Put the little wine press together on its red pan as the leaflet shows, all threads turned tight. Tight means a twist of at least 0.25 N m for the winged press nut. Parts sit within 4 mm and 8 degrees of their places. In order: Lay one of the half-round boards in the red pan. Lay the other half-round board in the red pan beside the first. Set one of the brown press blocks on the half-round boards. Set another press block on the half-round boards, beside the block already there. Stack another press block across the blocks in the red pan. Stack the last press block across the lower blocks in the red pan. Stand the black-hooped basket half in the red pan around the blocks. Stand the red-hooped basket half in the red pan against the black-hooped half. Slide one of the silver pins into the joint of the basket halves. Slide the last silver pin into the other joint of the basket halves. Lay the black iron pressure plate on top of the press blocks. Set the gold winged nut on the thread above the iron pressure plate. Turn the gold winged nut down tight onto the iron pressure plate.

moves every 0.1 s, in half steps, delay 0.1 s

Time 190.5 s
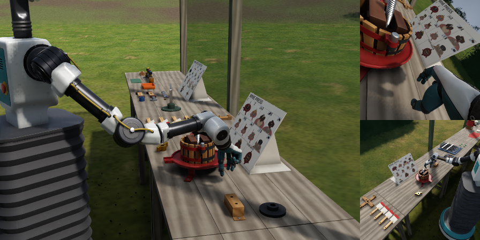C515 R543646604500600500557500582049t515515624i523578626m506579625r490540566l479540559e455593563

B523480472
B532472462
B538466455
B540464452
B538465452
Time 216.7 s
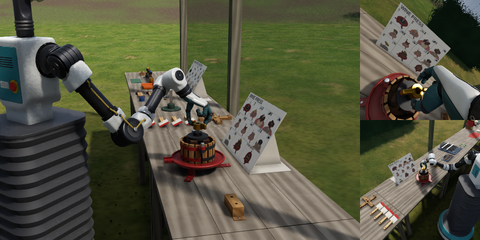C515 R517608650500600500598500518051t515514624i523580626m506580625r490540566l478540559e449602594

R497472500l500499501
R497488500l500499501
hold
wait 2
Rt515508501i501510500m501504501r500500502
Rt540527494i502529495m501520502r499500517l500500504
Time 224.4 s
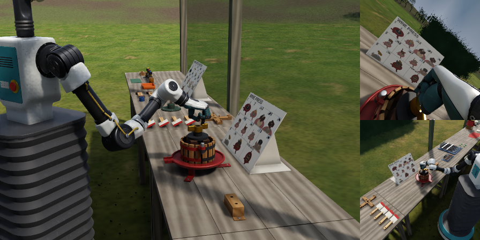C515 R525614652525597504595474517000t521544580i518543623m506544575r490540566l478539559e443607587

R469496435
R446496451i499503501
R432498479
R427498504
R435498531i500498499
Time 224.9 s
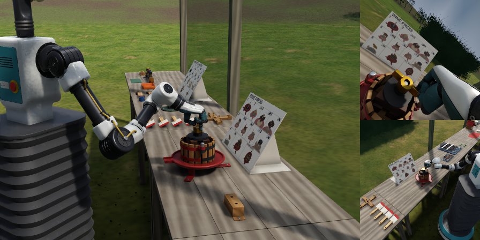C515 R515614640526596505595474517000t521544580i517551625m506544575r490540566l478539559e438608573

R451498554i500496498
R477498569i501496498
R504500573i501496498
R532500562i500496499
R553500547i500496499
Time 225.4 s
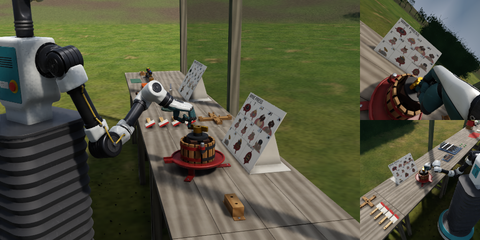C515 R508614655525597505595474517000t521544580i518546623m506544575r490540566l478539559e429613596

R562498521i500497499
R560498499i500498499
R542496485i500498499
R527496482
R514496486
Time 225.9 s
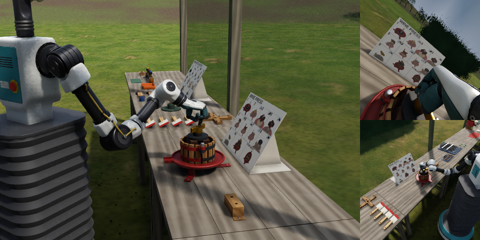C515 R522615657525597505595474518000t521544580i519540621m506544575r490540566l478539559e439609596

R505496490
R500496494
hold
hold
R501496492
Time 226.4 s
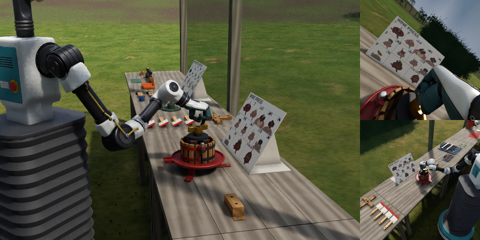C515 R524615656525597505595474517000t521544580i519539620m506544575r490540566l478539559e440608594

R504496489
R504496486
R504496486
hold
R499496490i499503502
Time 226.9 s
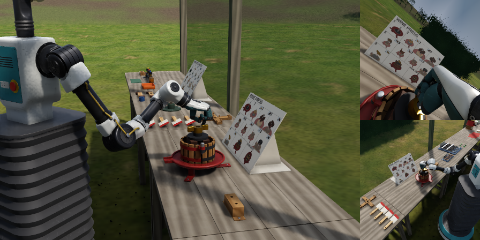C515 R525615655525597505595474517000t521544580i519537619m506544575r490540566l478539559e441607592

Ri499504502
hold
R498496494
R491496502i499505502
R486494512
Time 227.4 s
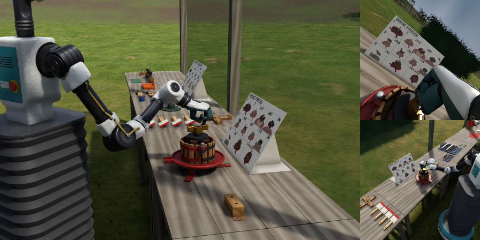C515 R525615654525597505595474517000t521544580i519538620m506544575r490540566l478539559e441608592

R486488512i499504502
R491480508i499503502
R495468504i499504502
R493456501i499504502
R472442495
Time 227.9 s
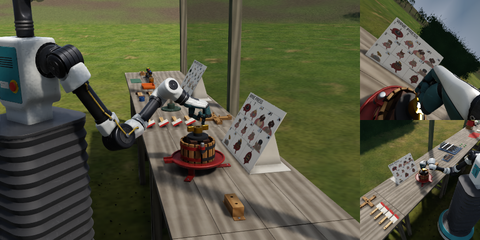C515 R524611656526597505595474517000t521544580i518545623m506544575r490540566l478539559e441607596

R447434487
R428432483
R421434481
R428446483
R443458485
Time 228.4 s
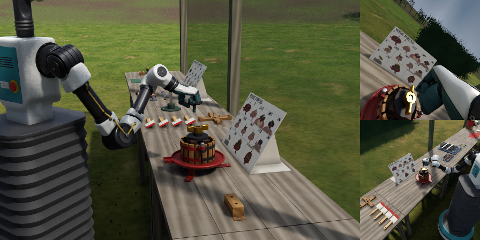C515 R509595652526596505595474517000t521544580i517548624m506544575r490540566l478539559e437609599

R461472491
R475482495
R487490498
hold
hold
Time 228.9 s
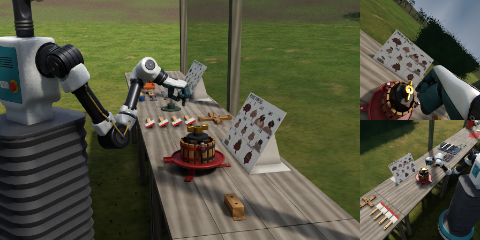C515 R502590650526597505595474517000t521544580i517548624m506544575r490540566l478539559e435610602

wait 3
R496498501
hold
hold
R497496503
hold
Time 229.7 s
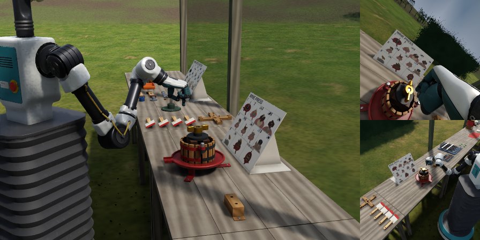C515 R502590651526597505595474517000t521544580i517548624m506544575r490540566l478539559e435610603

Ri500501500
Rt500500508i499509503m500500504r500500501
Rt498491529i497528504m499501520r500498513l501498506
Rt496467543i500545503m498522542r499510539l500501527
Rt495449533i502548498m498555544r497547553l497525546
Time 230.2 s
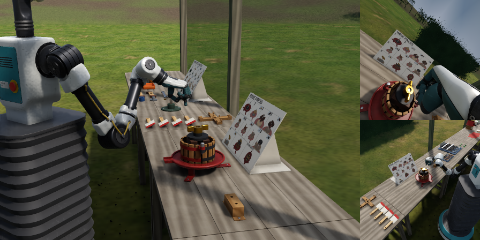C515 R502590651526597505595474517008t519536609i515571629m505546597r490538583l479536569e435610603

Rt496455515i503530497m499553528r498565540l493555539
Rt498472500i502517496m500535508r499548517l492560516
Ri503507498m500518500r500523500l499537499
Rr500511498l501516495
Rl501507496
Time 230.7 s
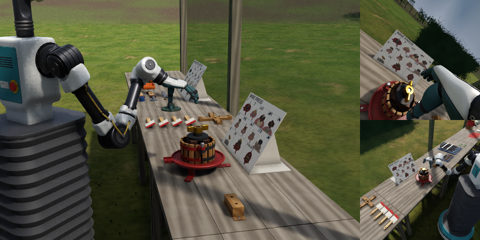C515 R502590651526597505595474517096t515489623i520605624m504605626r488602623l472599605e435610603

Rl500505497
hold
hold
hold
hold
